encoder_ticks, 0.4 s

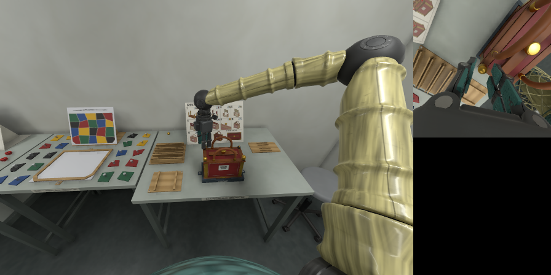R joints 131 38 49 111 -64 -68 137, 686 -160 196, 1 0 -100, -99 -16 -1, 34. Torso joints 605. Base. Camera 134 -23 649, 78 -21 -59, -26 -97 0
3534,2478,2601,3315,1315,1277,3612,34,605,0,0,2048

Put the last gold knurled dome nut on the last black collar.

3496,2456,2659,3250,1321,1231,3371,34,605,0,0,2048
